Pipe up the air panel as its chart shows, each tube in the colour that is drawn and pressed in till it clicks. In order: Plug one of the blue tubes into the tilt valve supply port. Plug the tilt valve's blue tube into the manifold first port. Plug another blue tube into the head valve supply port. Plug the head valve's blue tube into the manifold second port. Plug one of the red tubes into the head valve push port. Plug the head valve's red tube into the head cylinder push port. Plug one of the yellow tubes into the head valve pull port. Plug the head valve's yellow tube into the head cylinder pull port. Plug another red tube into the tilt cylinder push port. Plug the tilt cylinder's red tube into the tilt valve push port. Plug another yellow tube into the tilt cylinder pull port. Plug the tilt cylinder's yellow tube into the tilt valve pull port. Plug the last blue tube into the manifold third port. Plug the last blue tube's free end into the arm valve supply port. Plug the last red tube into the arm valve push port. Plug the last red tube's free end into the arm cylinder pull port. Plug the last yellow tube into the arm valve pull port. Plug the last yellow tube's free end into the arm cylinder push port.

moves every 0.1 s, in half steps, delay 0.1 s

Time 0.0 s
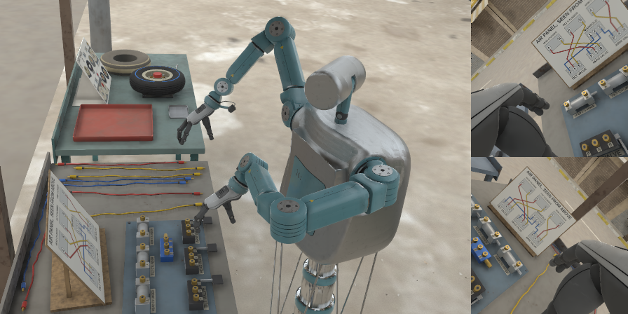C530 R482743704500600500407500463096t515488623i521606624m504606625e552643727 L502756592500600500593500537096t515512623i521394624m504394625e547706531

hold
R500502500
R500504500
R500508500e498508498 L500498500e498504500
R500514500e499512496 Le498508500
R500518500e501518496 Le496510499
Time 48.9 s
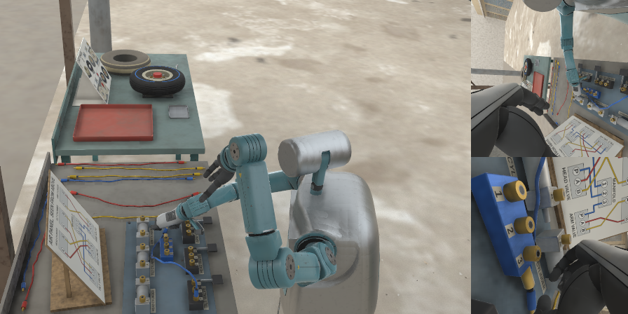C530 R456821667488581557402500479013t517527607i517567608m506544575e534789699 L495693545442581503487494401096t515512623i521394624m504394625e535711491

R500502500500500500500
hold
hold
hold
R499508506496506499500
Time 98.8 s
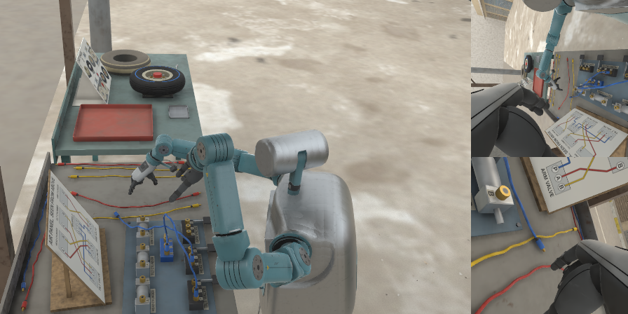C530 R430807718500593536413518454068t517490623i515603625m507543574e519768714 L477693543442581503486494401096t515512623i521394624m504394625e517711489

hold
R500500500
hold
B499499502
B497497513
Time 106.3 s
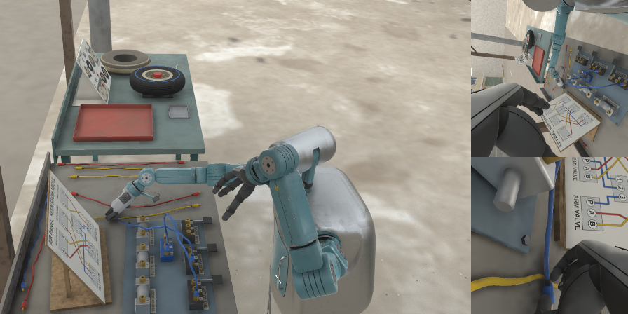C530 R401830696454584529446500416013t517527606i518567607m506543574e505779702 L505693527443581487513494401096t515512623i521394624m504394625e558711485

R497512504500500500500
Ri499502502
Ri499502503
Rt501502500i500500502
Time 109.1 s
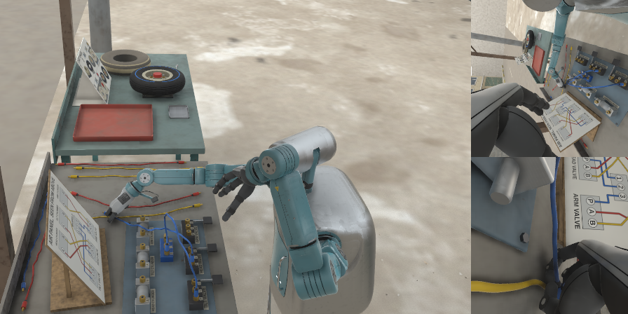C530 R400831696453583529446499416000t517545602i523554604m506544564e503779699 L505693527443581487513494401096t515512623i521394624m504394625e558711485

Rt503511494
Ri499489495
R500502500500500500500t505513492i502487493
hold
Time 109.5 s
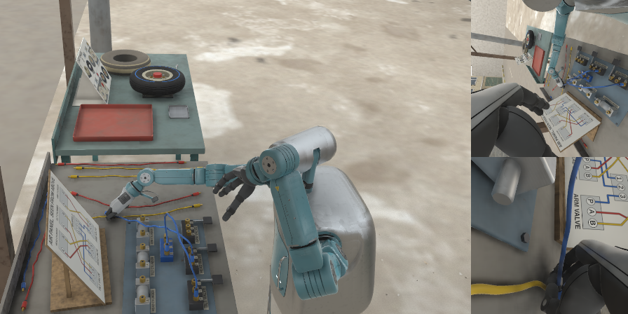C530 R400830696453583529447499416000t515545604i520554606m506545563e503779699 L505693527443581487513494401096t515512623i521394624m504394625e558711485

hold
Ri502487492
hold
Rt504507496i501493495m500499502
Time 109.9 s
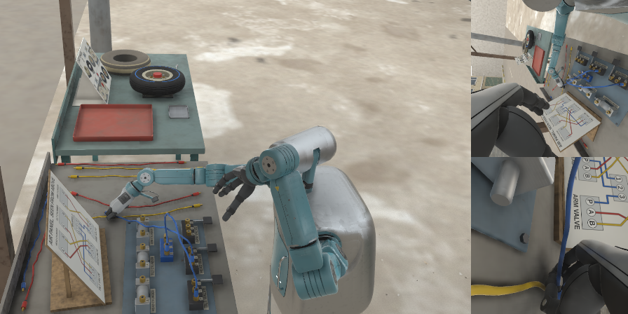C530 R400830696453583528447499415000t516545604i520553606m506545563e503779700 L505693527443581487513494401096t515512623i521394624m504394625e558711485

Rt502494500i499505499m500500506
Rt502484502i498513501m500499510
Rt501483503i498515502
Rt501484504
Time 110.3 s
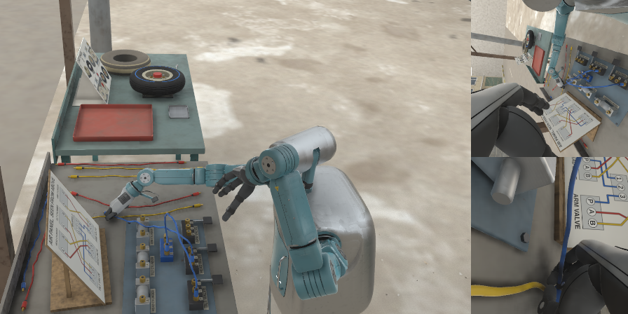C530 R400830696453583528447498415000t517537604i518561607m506544571e503779699 L505693527443581487513494401096t515512623i521394624m504394625e558711485

Rt501488503i499503501m500500502
R500504502t502490502
R502504502
R508498500502500498500
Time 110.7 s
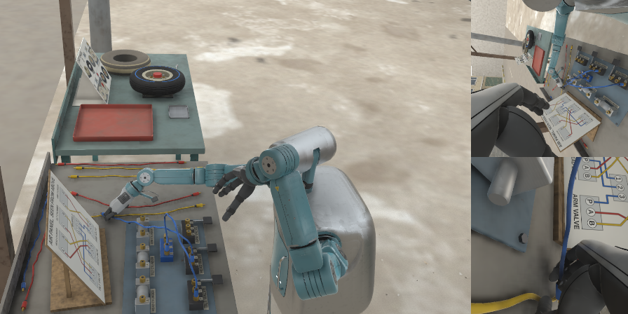C530 R400830696453583528447499415015t516525605i517567608m506544574e503779699 L505693527443581487513494401096t515512623i521394624m504394625e558711485

R517490497t502497502
R520478494t502499501
R520470490t500503500
R516472489t499505499i500500499
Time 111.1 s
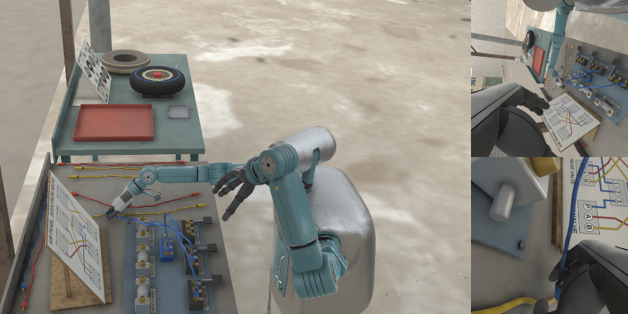C530 R403827695453583530446500416018t518522607i517567608m506544574e506779704 L505693527443581487513494401096t515512623i521394624m504394625e558711485

R514480492
R507488497
R502496498
hold
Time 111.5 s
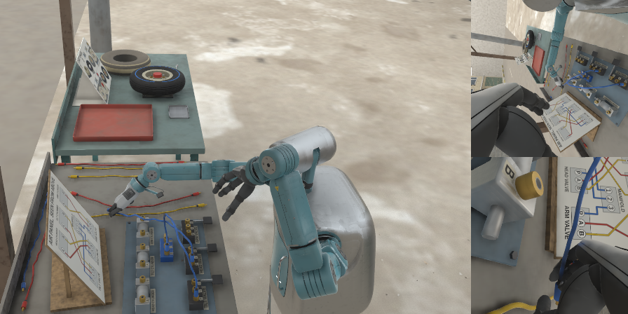C530 R405823693453583529446500416014t517526606i517567607m506544574e509779708 L505693527443581487513494401096t515512623i521394624m504394625e558711485

hold
hold
R500482508496510497500
R503466517491520492500m499500501
R507456528488530488500
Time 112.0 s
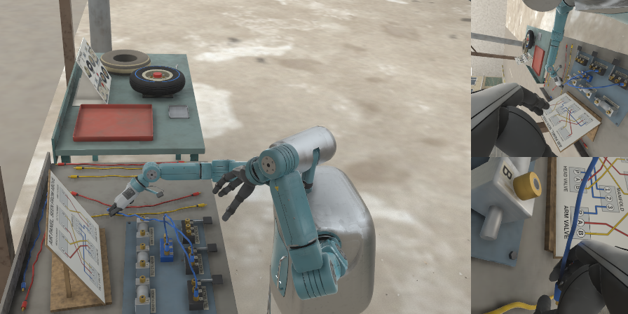C530 R405822694455584530444499417014t517526606i517567607m506544574e509778709 L505693527443581487513494401096t515512623i521394624m504394625e558711485

R510456534487538485500
R511458539485542485500
R511460539483544484500
R513462539480544486500
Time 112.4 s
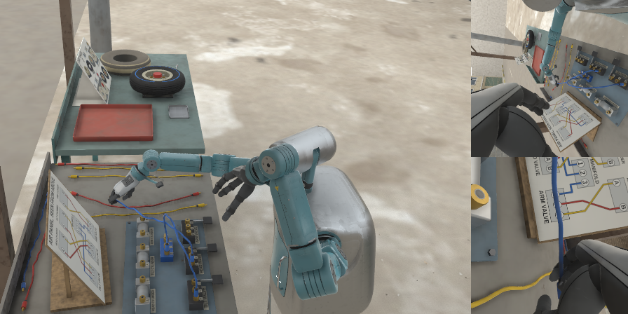C530 R408813701471591531425498434014t517527606i517567607m506544575e509773711 L505693527443581487513494401096t515512623i521394624m504394625e558711485

R515464538480544488500m501500500
R517468536482540490500i500500501
R516472534485536493500
R513478527487530493500
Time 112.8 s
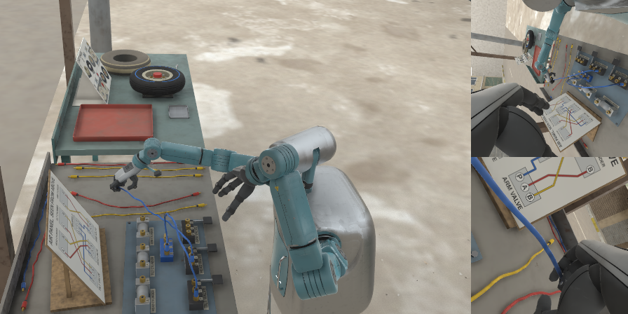C530 R412806709489597523408499461014t517527606i517567608m506544575e509769713 L505693527443581487513494401096t515512623i521394624m504394625e558711485

R510482520489524494500
R506490513494514497500m500500499
Ri500499499
hold
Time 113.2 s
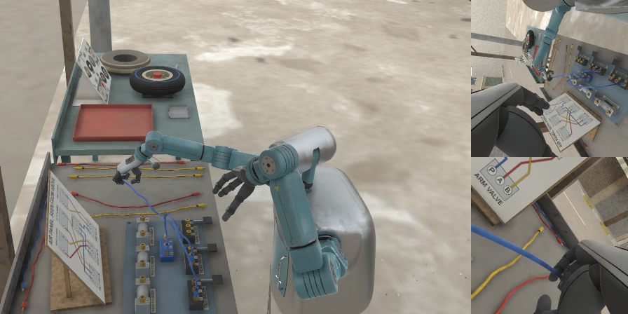C530 R414802713496598517402500478014t517527606i517567609m507544574e509767714 L505693527443581487513494401096t515512623i521394624m504394625e558711485

Rm499500500
hold
hold
B501496506
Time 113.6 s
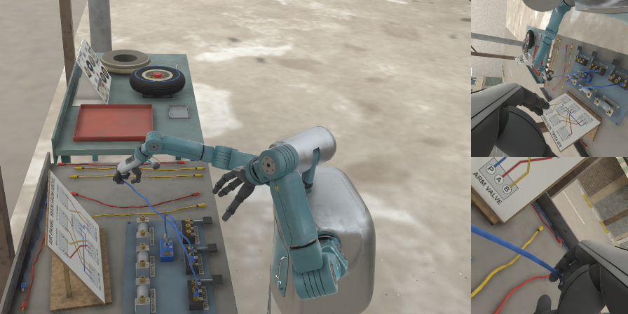C530 R414802713496598517402500478013t517527606i517566608m506544574e509767714 L505693527443581487513494401096t515512623i521394624m504394625e558711485

Ri499501499 B505486520
B509473537
B513463550
Rm500499501 B515458557
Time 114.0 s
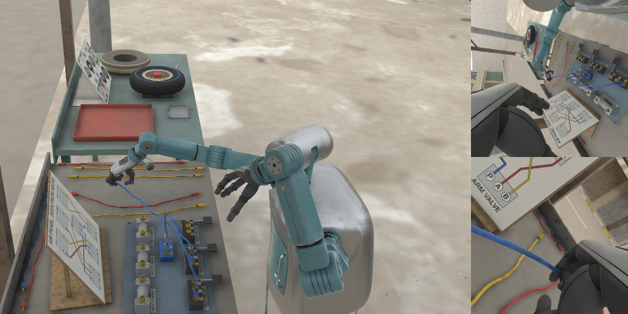C530 R406802708495598517404500472013t517527606i517567607m506544574e500767715 L508693527444581484519494402096t515512623i521394624m504394625e563711489

B514459557
Rm501500501 B512465550
Ri499502500 B509475535
B505488517
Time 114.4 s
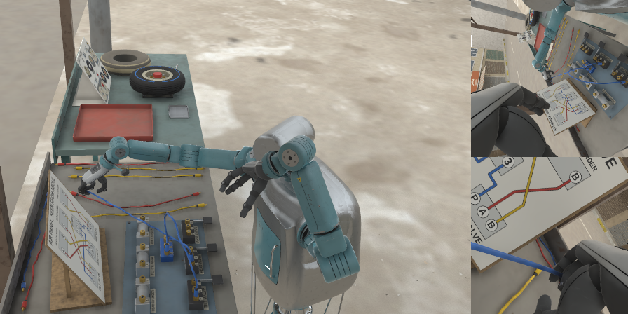C530 R381802689492598516411500455013t517527606i517566607m506543574e471767714 L514693531448581474537494407096t515512623i521394624m504394625e576711504

Ri500501501
Rm500500499
Ri500499500
hold
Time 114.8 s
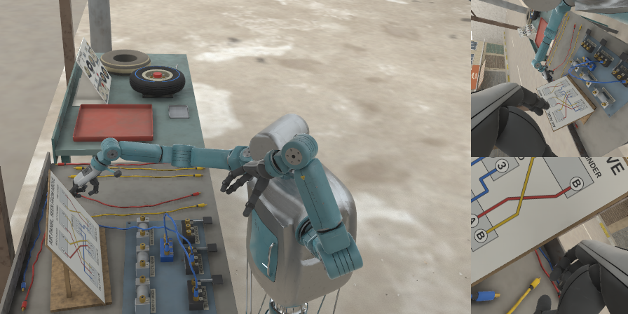C530 R378802688492598516411500454014t517526606i517568608m507543575e470767713 L514693531448581473538494408096t515512623i521394624m504394625e576711505

hold
hold
hold
hold
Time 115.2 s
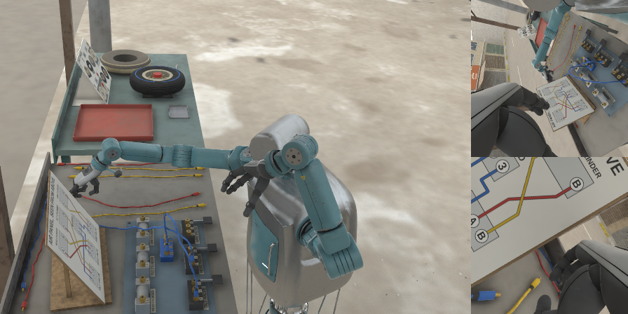C530 R378802688492598516411500454014t517526606i517567608m507543574e470767713 L514693531448581473538494408096t515512623i521394624m504394625e576711505

R497506504496510499500
R497512507490522498500
R496518511487532495500
R493520515485538495500
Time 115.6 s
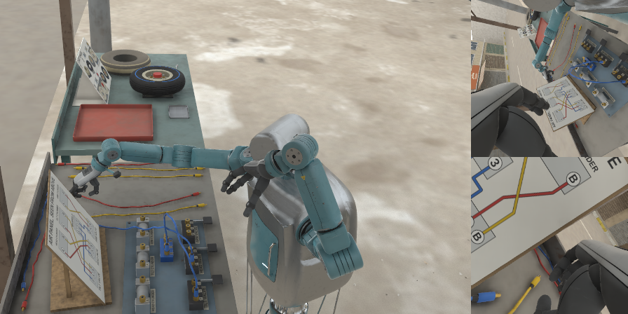C530 R378803688493599513408499461014t517526606i517567608m507543574e470768713 L514693531448581473538494408096t515512623i521394624m504394625e576711505

R495524515482542497500
R497526516480544496500
R501528515482544499500
R502530513484542501500
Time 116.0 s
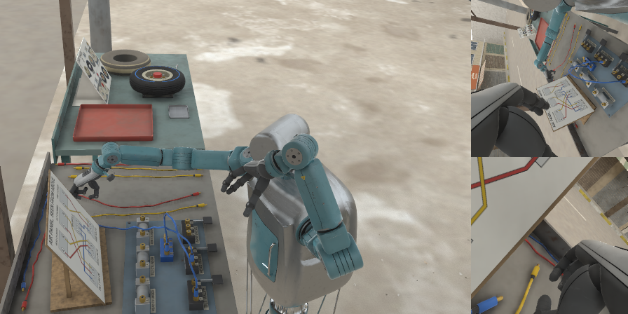C530 R377809691500600499400499494014t517526606i517567608m507543574e471771713 L514693531448581473538494408096t515512623i521394624m504394625e576711505

R504536509485536501500
R505540505488530500500
R504542503490522500500
R500540500494514501500
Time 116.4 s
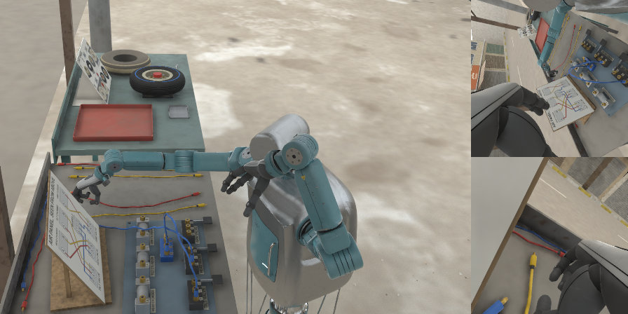C530 R378816693498600490402500517014t517526606i517567608m507543574e472774714 L514693531448581473538494408096t515512623i521394624m504394625e576711505

R500526498498508502500
hold
R500500500500500500500
hold
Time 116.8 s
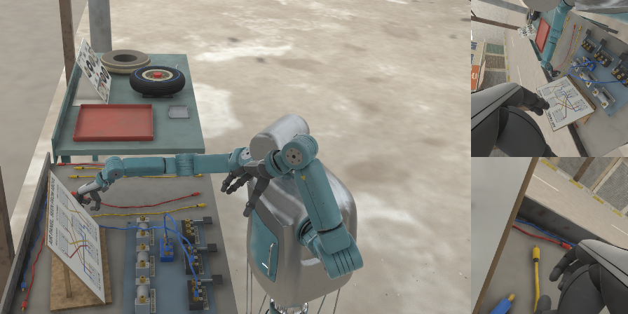C530 R378821693496599487403500525014t517526606i517567608m507543574e473777714 L514693531448581473538494408096t515512623i521394624m504394625e576711505

hold
R503500494500490500500t500497500i500503500
R506502491500482500500
R506502491500476500500
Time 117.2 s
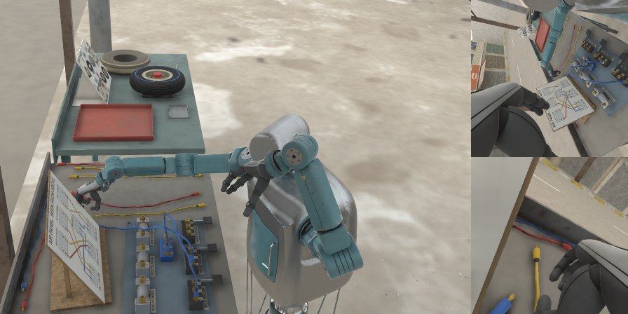C530 R378821692497599487402500522015t517526606i517568607m507543574e473777714 L514693531448581473538494408096t515512623i521394624m504394625e576711505

R508504489500472500500
R509504487500470500500
R509504487498470500500
R509506487498470500500
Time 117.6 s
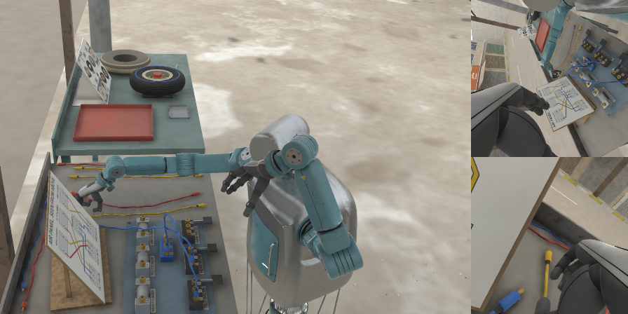C530 R380822690500599487400500502018t517524606i517570608m507543574e474777715 L514693531448581473538494408096t515512623i521394624m504394625e576711505

R509506487500472500500
R509506485500472500500
R511508486498470500500
R511510488498470500500
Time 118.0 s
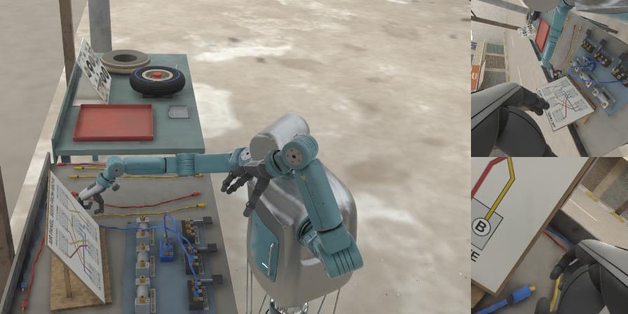C530 R382823687502599487402500481018t517524606i517570608m507543574e474777715 L514693531448581473538494408096t515512623i521394624m504394625e576711505

R509512485500470500500
R509514485500472500500
R509518485500474500500
R509520487500476500500
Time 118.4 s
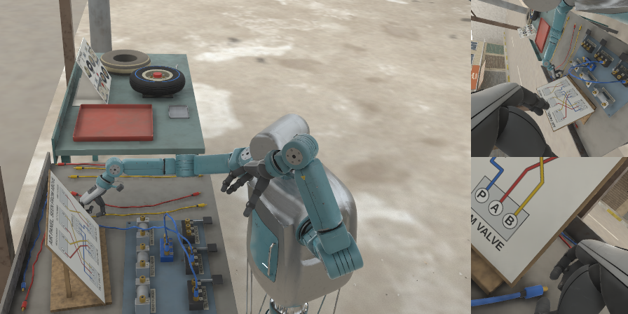C530 R384826684505599487408500460018t517524606i517570608m507543574e473778713 L514693531448581473538494408096t515512623i521394624m504394625e576711505

R506522489500482500500
R503520493500490498500
R503518496500494500500
R505510505504498503500
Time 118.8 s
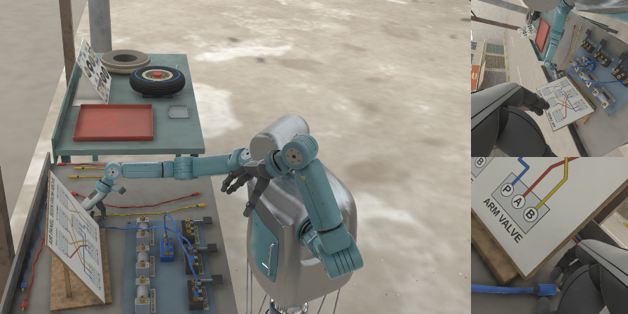C530 R385830682507599488415500448018t517524606i517570608m507543574e472779709 L514693531448581473538494408096t515512623i521394624m504394625e576711505

R508504512509500506500
R510500512513500507500t500503499i500497499m500500499e516498532
R510500512515498509500t500502500i500498500m499500500
R510500512516498511500t500503499i500498499
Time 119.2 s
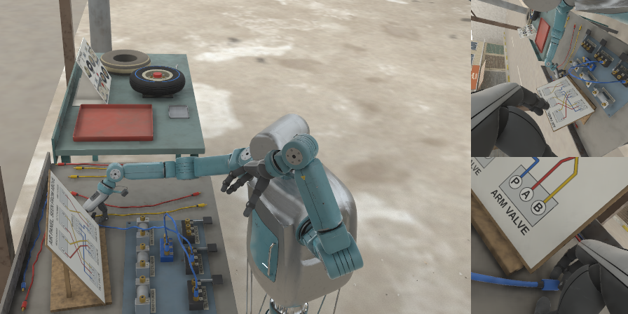C530 R387831683504600494415500447017t517524606i517570607m507543574e474780713 L514693531448581473538494408096t515512623i521394624m504394625e576711505

R510500512518498512500t500501501i500499501m500500501
R510500512520498512500t500501500i500498500
R510500510520498512500t500504499i501495499m500500498
R510500510520500512500t500501500i500499500m500501500
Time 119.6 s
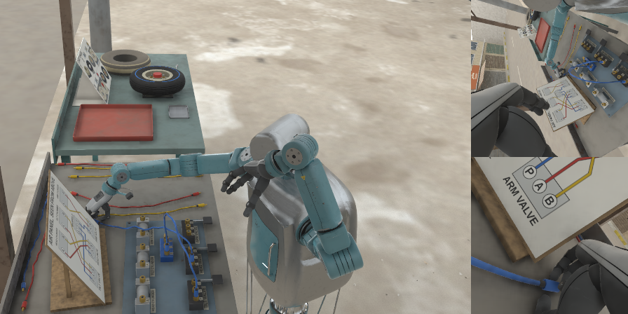C530 R388831687495600507416500446014t517526606i517567608m506543574e478779719 L514693531448581473538494408096t515512623i521394624m504394625e576711505

R508500512522500514500m500500501
R509500514522498514500t500498501
R510500512522498512500i500501500
R505500507515498509500
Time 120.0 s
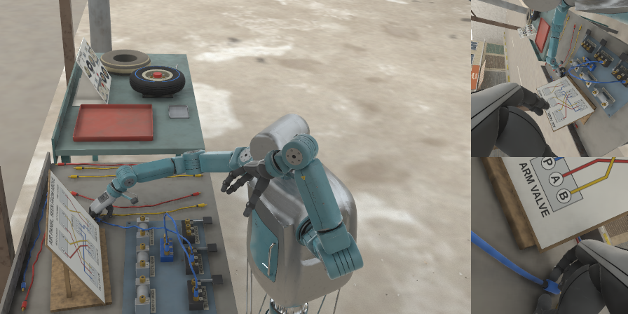C530 R390831690485596523416500445012t517528606i517566608m506543574e481779724 L514693531448581473538494408096t515512623i521394624m504394625e576711505

hold
R500500500
hold
hold
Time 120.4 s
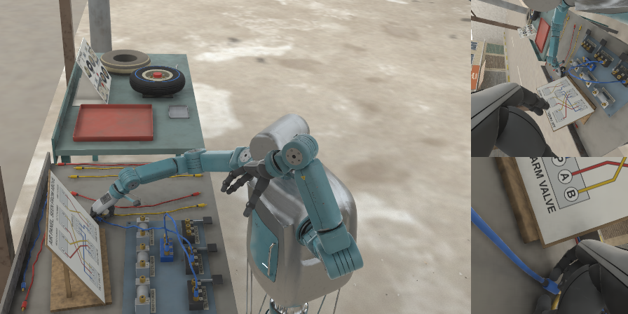C530 R390831691481594529417500444013t517527607i517567607m506543575e482779725 L514693531448581473538494408096t515512623i521394624m504394625e576711505

hold
hold
R502500498
hold
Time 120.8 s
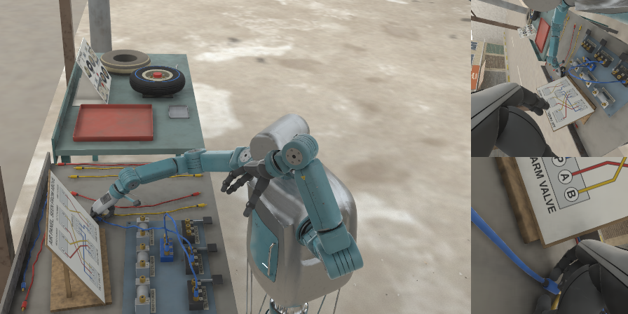C530 R391831691481594529417500444013t517527607i517567607m506543575e482779725 L514693531448581473538494408096t515512623i521394624m504394625e576711505

R500500500
hold
hold
hold
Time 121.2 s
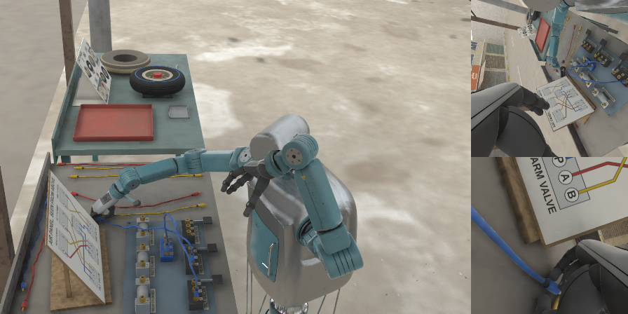C530 R391831691481594529417500444013t517527607i517567607m506543575e482779725 L514693531448581473538494408096t515512623i521394624m504394625e576711505

hold
R496502499500496500500
R492504498500492500500
R492506498500492500500
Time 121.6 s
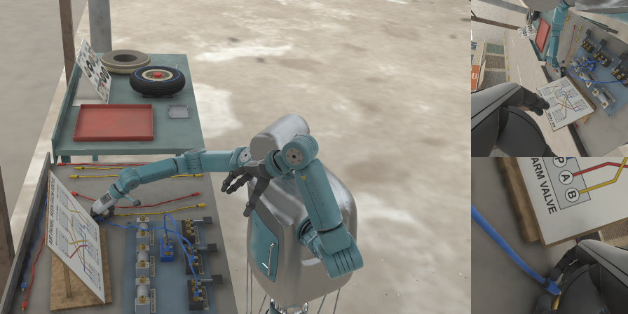C530 R390831691480594528418500443013t517527607i517567607m506543575e482779725 L514693531448581473538494408096t515512623i521394624m504394625e576711505

R494508501
R496508501500498500500
R498508502i499501501
Ri499502502
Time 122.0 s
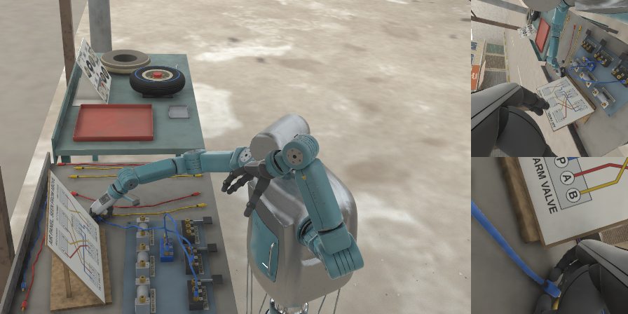C530 R389832690479594527420500440013t517527606i518566606m506543575e481779724 L514693531448581473538494408096t515512623i521394624m504394625e576711505

Rt501503501i500499502
Rt500505500i500496501
hold
Ri500496501
Rt500502500i500496501
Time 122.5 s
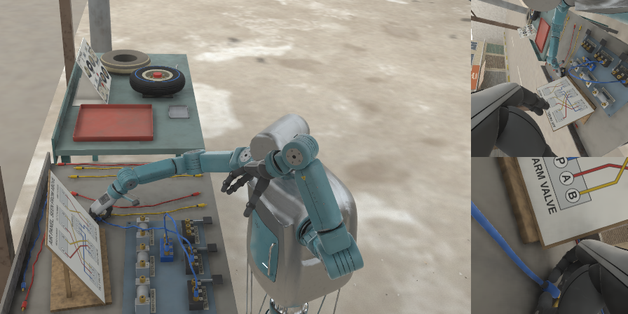C530 R389831690479594527420499440007t517531606i518563607m506543575e481779724 L514693531448581473538494408096t515512623i521394624m504394625e576711505

Ri500496501
Rt500502500i500496501
Rt501501499i501498499m500500499
Rt501508496i501493496m500500497
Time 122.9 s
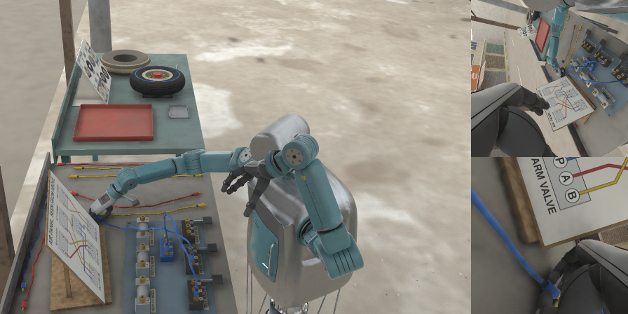C530 R389831690479594527420499440004t517532606i518560607m506543575e481779724 L514693531448581473538494408096t515512623i521394624m504394625e576711505

Rt502514492i503487492
Rt502515492i503486492m500500497
Rt502514494i502485492m500500497
Rm500500497
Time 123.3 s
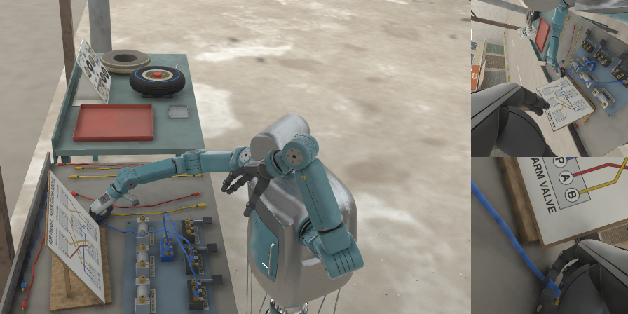C530 R389832690479594527420499440000t518536603i520558606m506543571e481779724 L514693531448581473538494408096t515512623i521394624m504394625e576711505

Rm500500497
Rm500500497
R499504504
R495486505495500493500m500500497
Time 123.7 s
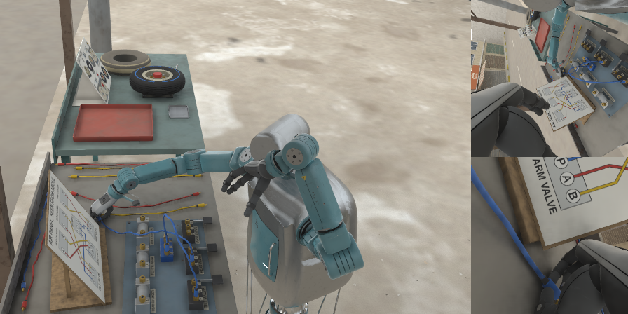C530 R389832690479594527420499440000t518536604i518558607m506543567e481779724 L514693531448581473538494408096t515512623i521394624m504394625e576711505

R490462508486500487500
R489434506479500484500t501511495i503486492m500500497
R491420504473500481500t500507497i502489494
R495420503470500478500i502490494m500501498
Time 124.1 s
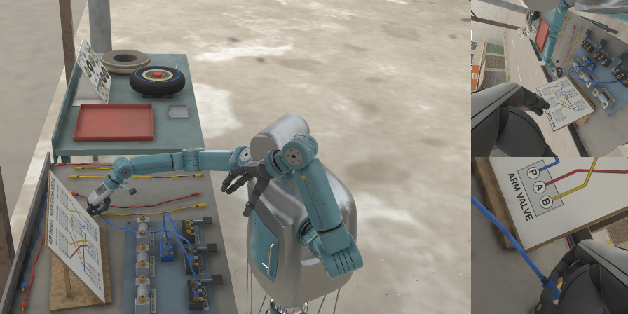C530 R387822691488598516420500440000t518536605i518558607m506543564e479776723 L514693531448581473538494408096t515512623i521394624m504394625e576711505

R499424504470500476500t501509496i503488493
R504428503470500476500t501511495i503487492m500501499
R506432501470500476500t502513494i502485491
R511438496470498476500t503514493i500485490
